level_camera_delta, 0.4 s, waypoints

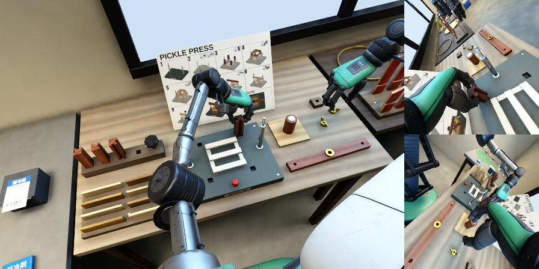R 363 600 527, 0 100 0, -96 0 -28, 43, tips 15 18 125, 24 76 126, 6 76 126, -10 40 66, -22 39 60. L 63 683 550, -3 100 -3, -96 -4 -27, 26, tips 15 -27 125, 24 -68 125, 7 -68 125, -10 -43 55, -22 -42 51. Base. Camera 796, -8 81 58, 100 10 0

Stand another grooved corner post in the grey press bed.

R500500500501500501501t499499500l500501499 L470455495501487500515t500508500i500494500m500493500r500502504l500502503 B501500500
